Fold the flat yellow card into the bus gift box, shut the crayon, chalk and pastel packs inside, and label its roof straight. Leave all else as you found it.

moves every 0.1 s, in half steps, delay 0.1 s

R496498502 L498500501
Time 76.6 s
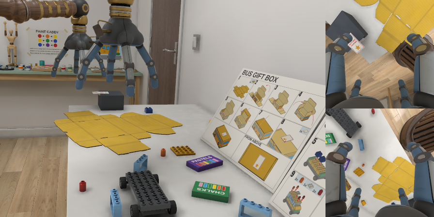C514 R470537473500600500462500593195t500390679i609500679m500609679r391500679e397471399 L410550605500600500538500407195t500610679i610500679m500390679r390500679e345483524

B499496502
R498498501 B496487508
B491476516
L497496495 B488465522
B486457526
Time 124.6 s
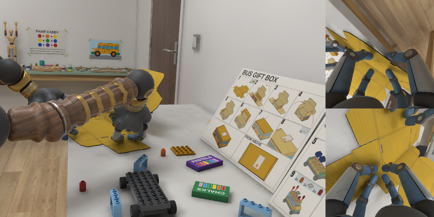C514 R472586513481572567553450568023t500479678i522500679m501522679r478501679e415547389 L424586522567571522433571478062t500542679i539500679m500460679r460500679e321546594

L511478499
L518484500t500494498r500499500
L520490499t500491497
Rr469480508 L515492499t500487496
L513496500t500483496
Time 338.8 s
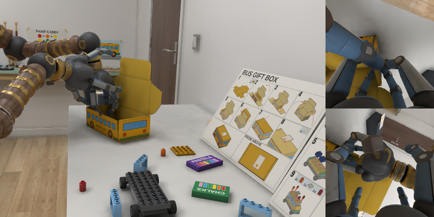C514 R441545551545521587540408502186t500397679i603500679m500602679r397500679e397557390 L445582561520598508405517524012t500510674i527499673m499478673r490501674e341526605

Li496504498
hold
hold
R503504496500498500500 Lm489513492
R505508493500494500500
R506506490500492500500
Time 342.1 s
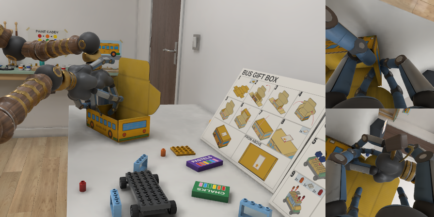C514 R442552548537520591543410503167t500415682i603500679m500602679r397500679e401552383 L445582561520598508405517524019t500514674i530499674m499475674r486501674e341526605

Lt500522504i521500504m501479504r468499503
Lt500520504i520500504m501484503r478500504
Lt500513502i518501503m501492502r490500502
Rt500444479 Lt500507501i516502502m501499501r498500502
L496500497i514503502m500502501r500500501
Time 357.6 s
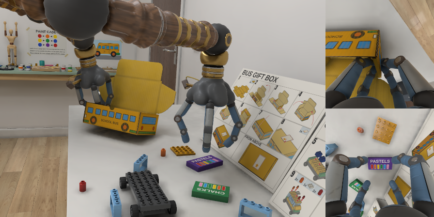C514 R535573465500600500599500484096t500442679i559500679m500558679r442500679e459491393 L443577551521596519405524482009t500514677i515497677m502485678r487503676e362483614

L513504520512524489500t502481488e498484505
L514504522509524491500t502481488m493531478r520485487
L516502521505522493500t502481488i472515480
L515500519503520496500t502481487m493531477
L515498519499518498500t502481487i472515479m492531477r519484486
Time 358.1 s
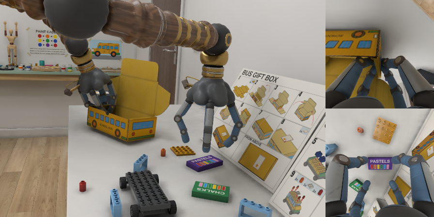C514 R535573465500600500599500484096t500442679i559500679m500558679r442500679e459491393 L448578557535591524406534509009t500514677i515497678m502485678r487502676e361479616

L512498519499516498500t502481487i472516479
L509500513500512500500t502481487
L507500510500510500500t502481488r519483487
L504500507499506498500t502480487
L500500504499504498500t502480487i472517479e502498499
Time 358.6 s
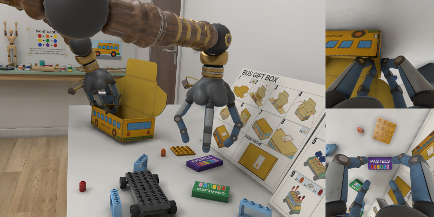C514 R535573465500600500599500484096t500442679i559500679m500558679r442500679e459491393 L452579561538590519409534522009t500515677i515498677m502486678r487502676e358476618

L498500501t502480488m491531478
Lt502480488
L498500501t502480487m491531477
Lt503480487
R496502502t500501500i499500500m500499500r501500500 L498500501t503482489i474516482m490529480r517484489
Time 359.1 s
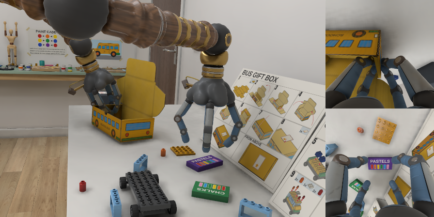C514 R535573465500600500599500484096t500442679i559500679m500558679r442500679e459491393 L453579562539590518409535524009t500515678i515498677m503486678r487502676e358476619

R497524504m499500500 L498504501499500498500t503485491i478514486m490524484r513486492
R500546504 L497506499502500495500t503487492i482513488m489521486r510488494
R500550504e500520525 L497508499t503489494i484512490m489519488r508489496
R497542504e499516521 L498508501501500497500t502492495i488504493m492514491r506492497
R498536501e500514518 L496508502t501497498i496503498m497505497r502497499
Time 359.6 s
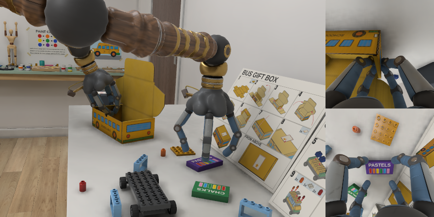C514 R535582466500600500599500484095t500443679i558500679m500558679r442500679e458495396 L453579561541589519410537524010t500515678i515498678m502485678r487503676e358477619

R498534501t500503500i498500500m500498500r503500500e498520517 L496508502500500500500t500501500i500501500m501500500r499500500
R498518501t500508500i492500500m500492500r509500500e500512513 Li501501500m500499500
Rt500512500i488500500m500488500r512500500 Lt500502500i502502500r498500500
Rt500512500i488500500m500488500r512500500 L498504501499500503500t500503500i502502500m499498500r498499500
Rt500512500i488500500m500488500r513500500 L498500501497500504500t500507500i506502500m499494499r493499500
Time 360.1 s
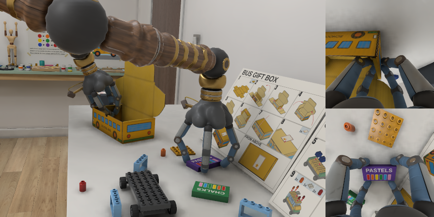C514 R535589466500600500599500484082t500450679i552500679m500552679r449500679e458498397 L453580561542589520410537524014t500516678i517496678m503483679r485503676e358478619

Rt500501499i499500499m501499499r503499499 L498498501496500505500t500514501i514503500m497486500r484498502
R497498499t500503498i495501498m502495498r507498497 L498496501495500507500t500517501i521504500m498482500r478498502
R497500499500498500500t500506496i491502496m502490496r512497495 L499496503493500508500t500518501i520502501m498481501r478498503
R498496501t500508497i489502496m502489496r513496495 L499496503494500510500m499486501r486499502
R496484502i490503497 L499496503492500511500r493499501
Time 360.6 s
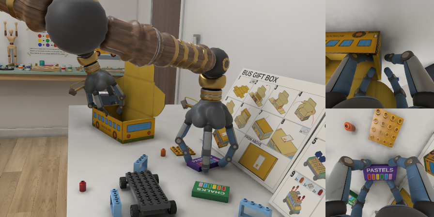C514 R535589465500600500599500484073t500454679i547499678m499547678r453502679e458498397 L453580562536592516408532523050t500535679i536500678m501466678r465501678e358477619

R496470502 L500496500492500511500e507492496
R497452499 Lt500501500
R497442499r512495496
R496456500
R498478501
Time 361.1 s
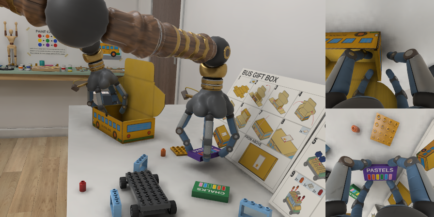C514 R535580466500600500599500485072t500454678i546499678m499546678r454502679e458494395 L453580561530595512406527522064t500542679i542500679m500458679r458500679e359475618

R498494501
Ri490504497r512494496
hold
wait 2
Ri490505497m503491498r512493496
R496496502
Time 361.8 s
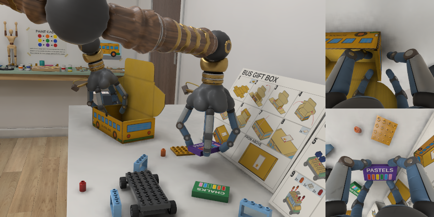C514 R535577466500600500599500484072t500454678i546499678m498546678r453501679e459493395 L453580562530595512406527522064t500542679i542500679m500458679r458500679e359475618

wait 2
R497496499
hold
Rm505491497r512492496
R472488512499488498500 L494492501
R429474533499468498500e495492478 L487480498
R398464547499454498500e495488473 L486462494
R390462548500450500500e495490478 L487448496
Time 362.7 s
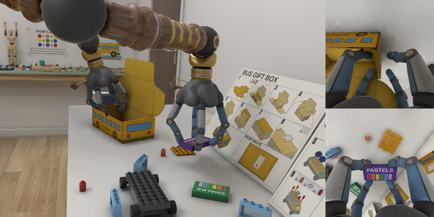C514 R525574470501600499600499501072t500454678i546499678m498546678r453501679e458492391 L452577561530595512406527522064t500542679i542500679m500458679r458500679e359474619

R392462548500450500500e498492488 L488442499
R392464548500450500500e502490495 L489440501500504500500
R394466551500450500500e506488508 L485438506500516500500t500498499i497500499m500503499r503500499e484454517
R397466554498450501500e511486517 L479438516500530500500t500495499i493500498m500508498r507500498e467448524
R402470563498450501500e517484532 L476438524502546499500t500499499i498500499m500502499r502500499e455448530
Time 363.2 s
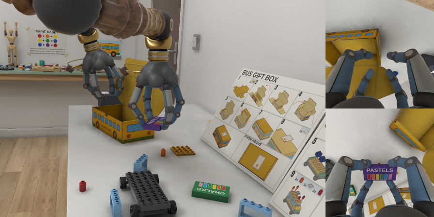C514 R496564484504600500588497547072t500454678i546499678m498546678r453501679e457489385 L448561561531594510409527530062t500541679i541500679m500459679r459500679e355463622

R411478576498450501500e521490552 L473442530503558501500t500497499i495500499m500505499r505500499e443448530
R424486587500450500500e524492571 L474446536503562501500t500501501i502500501m500498501r498500501e440452527
R436492594500450500500i491506497m506491497e525494582 L479452538502562499500e443456525
R444496597500452500500e523494592 L483458541502560499500e452454516
R448498595500456500500e520494594 L484466542503558501500e460470514
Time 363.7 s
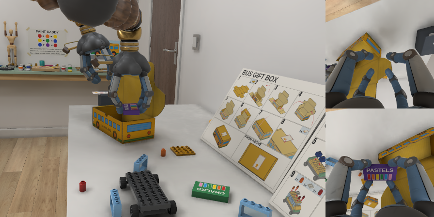C514 R475560507504600501556497583072t500454678i546499678m498546678r453501679e462486400 L442546570533594494439526575058t500540679i539500678m500462679r461500678e339448630

R449498592500458500500e514496592 L486472541503556501500e463494515
R449498592502458499500e509496595 L488474542502556499500e466510513
R453498588501458497500e505496588 L489476540502554499500e474516511
R468498555501474497500e501498558 L491484525502534499500
R486498521502490499500 L496492509503514501500
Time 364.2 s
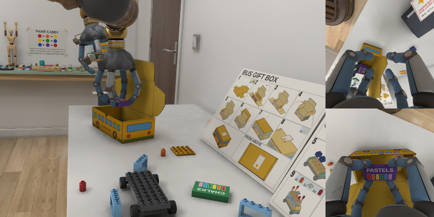C514 R462561532505600502518497598072t500454678i546499678m499546678r453501679e466483425 L439539581526595481484524596059t500540679i539500679m500461679r461500679e328444634

hold
R500498496
Rm507491497 L499500498500500500500
hold
hold
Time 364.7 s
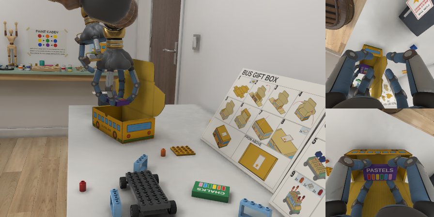C514 R461560533505600503516496599072t500454678i546499678m499546678r453501679e466483427 L439539582525595480487523596059t500540679i539500679m500461679r461500679e328444634

hold
L498498496
R500498496 L499498494
hold
R500500496 L500498496
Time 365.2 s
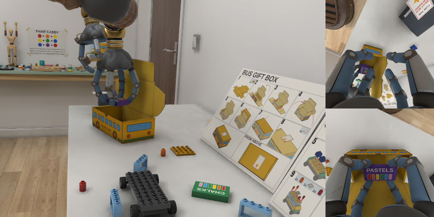C514 R461560533505600503517496599072t500454678i546499678m499546678r453501679e466483427 L439539581525595480487524596059t500540679i539500679m500461679r461500679e328445634

hold
R499498498
hold
R503512501
R510538506
R515554508
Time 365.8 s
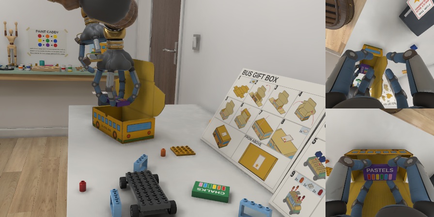C514 R462562533505600503517496599072t500454678i546499678m499546678r453501679e466484427 L439539581525595480487523596059t500540679i539500679m500461679r461500679e328445634

R517556507
R513552504500502500500i490507497m508491497e493524513
R508548503e493522513
R504544503e492522511
R501540502e493520508
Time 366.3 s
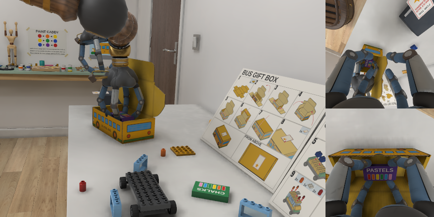C514 R466577535504600502517497598072t500454678i546499678m499546678r453501679e464492430 L439539581525595480487523596059t500540679i539500679m500461679r461500679e328445634

R502534499
R499528498
R499518498t500504499i495504499m504496499r506496499
Rt500500499i499500500m499500500r500500501
Rt500499500i501500500m500501500r499500500
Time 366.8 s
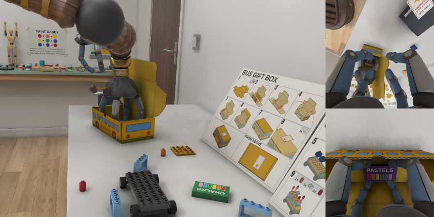C514 R466585536504600502517497598072t500454678i547499678m499546678r453501679e462496431 L439539581525595480487523596059t500540679i539500679m500461679r461500679e328445634

Rt500498500i502500500m500501500r499499500
Rt500498500i503501500m501502500r498499499
R498502496t500497500i504501500m501503500r497499500
Rt500496500i504501500m501504500r496499500
Ri504501500r496499500
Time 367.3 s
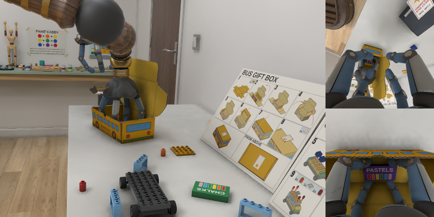C514 R466586536504600502517497598077t500451678i549499679m498548679r451501679e462496432 L439539581525595480487524596059t500540679i539500679m500461679r461500679e328445634

Rt500497500m500504499
Ri503500499r497500499
Rr497501499
Rt500498500i503499499
R496488497
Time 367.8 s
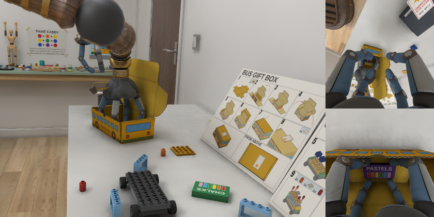C514 R466586536504600502517498598082t500449678i551501678m500551678r449500678e462496432 L439539581525595480487524596059t500540679i539500679m500461679r461500679e328445634

R496466497i503498501
R495442496m499502501r498502501
R490428494t500501500m498502501r500501501e511464492
R485418488t500502500r502500501e513458491
R478412484i499499500m499500500r502499500e511460487
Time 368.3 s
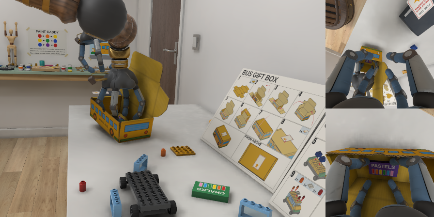C514 R465575535505600502517497598085t500447679i553499678m500552678r446501679e464491429 L439539581525595480487524596059t500540679i539500679m500461679r461500679e328445634

R479430486t500501500i499501500m501499500e508470489
R489462492t500499500r500499500
R495488496m501500500
hold
hold
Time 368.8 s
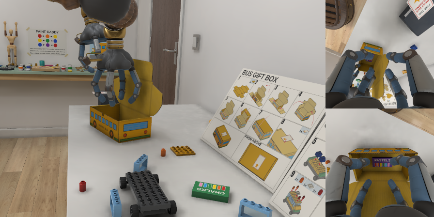C514 R461561532505600503517497598084t500448679i552500678m500552678r448500679e466484427 L439539581525595480487524596059t500540679i539500679m500461679r461500679e328445634

hold
R529504451500492500500t500496500i503500500m500504500r496500500
R558508404500482500500t500491500i508500500m500508500r491500500e497496409
R570510384499480503500r492500500e493492395
R569510385499480503500e488492403
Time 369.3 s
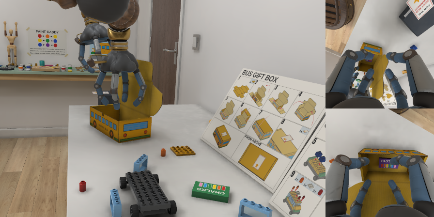C514 R468562523505600503511497599092t500444679i555500678m500555678r445500679e466483416 L439539581525595480487524596059t500540679i539500679m500461679r461500679e328445634

R568512388498482501500t500499500e483494407
R567512391497482499500e481492415
R567510391497480499500e479488421
R567508391498480501500e477488426
R566510389498482501500e476490432
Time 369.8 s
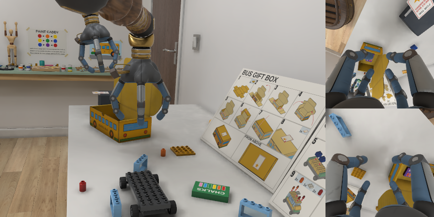C514 R487565491503600502491498600101t500439679i560500678m500560678r440500679e460480389 L439539581525595480487523596059t500540679i539500679m500461679r461500679e328445634

R567510391497482499500e477490442
R567510391497482499500e476496449
R565510391498482501500e477498456
R565510391498482501500e481494463
R565508391497480499500e485494472
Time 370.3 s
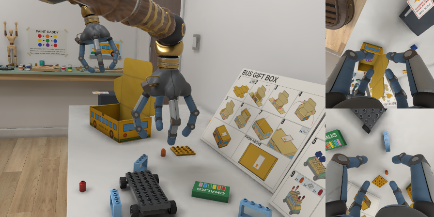C514 R506569460501600502473499596101t500439679i560500678m500560678r440500679e452478371 L439539581525595480487523596059t500540679i539500679m500461679r461500679e328445634

R565508391497480499500e484498474
R565508391497482499500e488498481
R563508395497482499500e492502489
R557508407497484499500e495502496
R535504441499490498500e505500504
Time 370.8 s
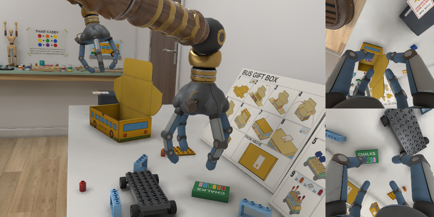C514 R525572430500600500456500590101t500439679i560500678m500560678r440500679e448477363 L439539581525595480487523596059t500540679i539500679m500461679r461500679e328445634

R513500477499496498500
hold
R496496502
hold
hold
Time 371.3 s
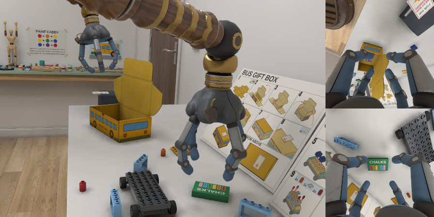C514 R530573422500600500451500587101t500439679i560500678m500560678r440500679e447477362 L439539581525595480487523596059t500540679i539500679m500461679r461500679e328445634

hold
hold
R497496504
hold
hold
hold
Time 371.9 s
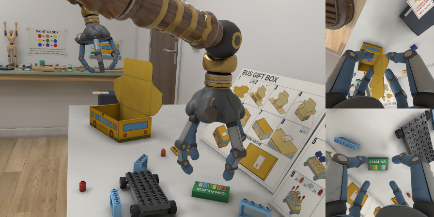C514 R530573422500600500452500587101t500439679i560500678m500560678r440500679e447477362 L439539581525595480487523596059t500540679i539500679m500461679r461500679e328445634

R496496502 L496498502
R495496503 B500499500
R494496505 L496498505 B500497501
R492498506 L495498507 B499495501
R490498507 L494498510 B499493501
R490498507 L492498511 B499492501
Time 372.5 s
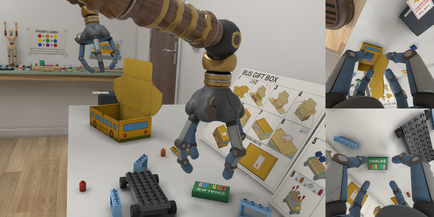C514 R530572422500600500451500587101t500439679i560500678m500560678r440500679e448477361 L439539581525595480487523596059t500540679i539500679m500461679r461500679e327445634

R489498510 L491498514500502500500 B500491502
R487498514 L492500515 B499490502
R486498516500502500500 L491500518 B499488503
R483498516 L490500519 B499487503
R483496516 L490498519 B499487503
